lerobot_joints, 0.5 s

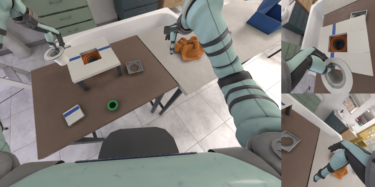R joints 61 40 -22 113 93 -139 101, 541 -168 1009, 0 0 -100, 100 0 0, 81, tips 13 -10 103, 18 89 104, 3 90 105. L joints 61 62 -19 90 120 -132 59, 535 339 1002, -36 12 -93, -88 28 38, 0, tips 13 -33 104, 17 -45 104, 4 -44 104. Torso joints 209. Base. Camera 150 -4 1309, 43 -4 -90, -6 -100 1
{"right_j1.pos": 61.3, "right_j2.pos": 40.4, "right_j3.pos": -21.7, "right_j4.pos": 113.4, "right_j5.pos": 93.2, "right_j6.pos": -139.4, "right_j7.pos": 101.2, "right_grip.pos": 100, "right_thumb_x.pos": 12.6, "right_thumb_y.pos": -10.3, "right_thumb_z.pos": 103.3, "right_index_x.pos": 17.8, "right_index_y.pos": 89.0, "right_index_z.pos": 104.3, "right_middle_x.pos": 3.4, "right_middle_y.pos": 89.6, "right_middle_z.pos": 105.3, "left_j1.pos": 60.6, "left_j2.pos": 61.7, "left_j3.pos": -19.3, "left_j4.pos": 90.0, "left_j5.pos": 119.6, "left_j6.pos": -132.3, "left_j7.pos": 59.2, "left_grip.pos": 0, "left_thumb_x.pos": 12.5, "left_thumb_y.pos": -33.4, "left_thumb_z.pos": 103.9, "left_index_x.pos": 16.5, "left_index_y.pos": -44.7, "left_index_z.pos": 103.8, "left_middle_x.pos": 4.0, "left_middle_y.pos": -44.3, "left_middle_z.pos": 104.3, "t1.pos": 208.8, "forward.pos": 0.0, "left.pos": 0.0, "turn_left.pos": 0.0}

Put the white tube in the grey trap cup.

{"right_j1.pos": 61.6, "right_j2.pos": 40.7, "right_j3.pos": -21.7, "right_j4.pos": 113.6, "right_j5.pos": 93.8, "right_j6.pos": -139.7, "right_j7.pos": 101.7, "right_grip.pos": 100, "right_thumb_x.pos": 12.6, "right_thumb_y.pos": -10.3, "right_thumb_z.pos": 103.3, "right_index_x.pos": 17.8, "right_index_y.pos": 89.0, "right_index_z.pos": 104.3, "right_middle_x.pos": 3.4, "right_middle_y.pos": 89.6, "right_middle_z.pos": 105.3, "left_j1.pos": 72.8, "left_j2.pos": 45.1, "left_j3.pos": -24.7, "left_j4.pos": 74.0, "left_j5.pos": 108.8, "left_j6.pos": -131.5, "left_j7.pos": 53.6, "left_grip.pos": 0, "left_thumb_x.pos": 14.6, "left_thumb_y.pos": -50.1, "left_thumb_z.pos": 96.3, "left_index_x.pos": 16.5, "left_index_y.pos": -36.7, "left_index_z.pos": 101.8, "left_middle_x.pos": 4.1, "left_middle_y.pos": -38.5, "left_middle_z.pos": 101.4, "t1.pos": 207.3, "forward.pos": -0.1, "left.pos": 0.0, "turn_left.pos": 0.0}
